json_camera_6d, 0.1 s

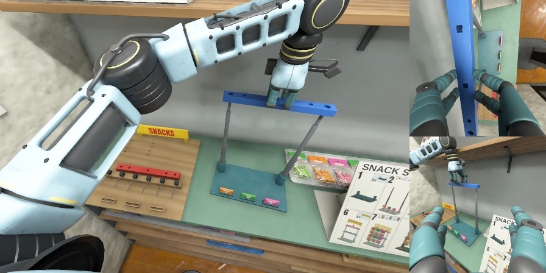R 450 157 240, -37 -63 68, 93 -27 26, 112, tips 19 -66 131, 19 66 131, -19 66 131, -19 -66 131. L 189 -82 444, 8 57 82, -29 80 -53, 22, tips 22 -2 127, 19 -40 133, -19 -39 133, -19 -1 123. Base. Head 20 46. Camera 665, 0 -69 -72
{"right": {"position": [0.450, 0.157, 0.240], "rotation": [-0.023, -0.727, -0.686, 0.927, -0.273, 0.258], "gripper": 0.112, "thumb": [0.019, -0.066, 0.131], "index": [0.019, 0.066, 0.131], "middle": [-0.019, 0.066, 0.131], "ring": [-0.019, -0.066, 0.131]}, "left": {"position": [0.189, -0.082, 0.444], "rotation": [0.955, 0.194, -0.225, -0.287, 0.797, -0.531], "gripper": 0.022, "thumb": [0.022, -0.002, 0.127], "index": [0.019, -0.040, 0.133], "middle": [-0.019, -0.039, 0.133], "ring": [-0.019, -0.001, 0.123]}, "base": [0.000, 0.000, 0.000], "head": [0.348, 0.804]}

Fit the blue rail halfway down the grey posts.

{"right": {"position": [0.450, 0.157, 0.240], "rotation": [-0.024, -0.727, -0.686, 0.927, -0.274, 0.257], "gripper": 0.112, "thumb": [0.019, -0.066, 0.131], "index": [0.019, 0.066, 0.131], "middle": [-0.019, 0.066, 0.131], "ring": [-0.019, -0.066, 0.131]}, "left": {"position": [0.190, -0.080, 0.446], "rotation": [0.955, 0.192, -0.226, -0.287, 0.796, -0.533], "gripper": 0.007, "thumb": [0.021, -0.011, 0.122], "index": [0.019, -0.024, 0.131], "middle": [-0.019, -0.024, 0.131], "ring": [-0.019, -0.012, 0.115]}, "base": [0.000, 0.000, 0.000], "head": [0.348, 0.804]}
